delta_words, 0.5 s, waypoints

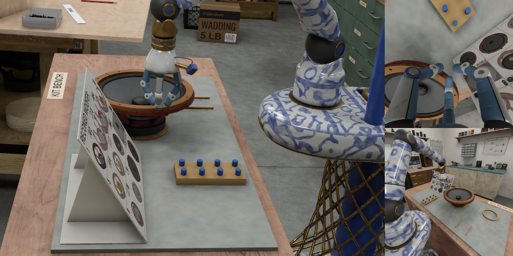R -39 621 1435, 0 100 -1, -90 -1 -44, 22, tips 0 -20 145, 15 9 145, -17 10 145. Base. Camera 796, 3 43 90, 100 -7 0

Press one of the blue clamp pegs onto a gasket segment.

R right 164 down 64 near 76 cw 1 open 7t500498501i504502501m497501501 B500500500
